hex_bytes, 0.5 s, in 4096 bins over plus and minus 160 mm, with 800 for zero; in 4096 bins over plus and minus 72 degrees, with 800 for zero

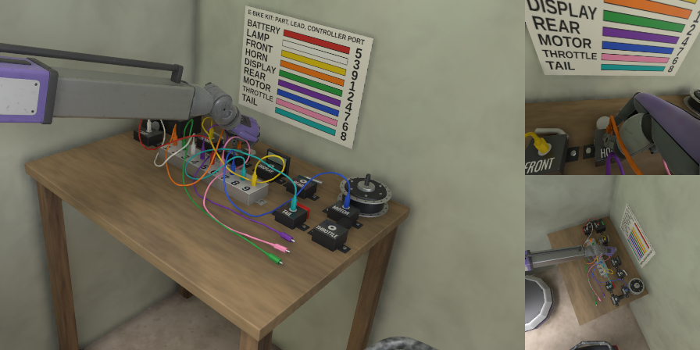R -13 603 1293, -19 86 47, 94 2 34, 0, tips 15 39 122, 16 61 122, 7 33 70, -8 29 64, -17 31 56. Base. Camera 663, 4 48 88, 100 -9 0

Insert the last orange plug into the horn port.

7DD7FD842800800800FFF8098737B881778A7C2800800800800800800800800800800800800
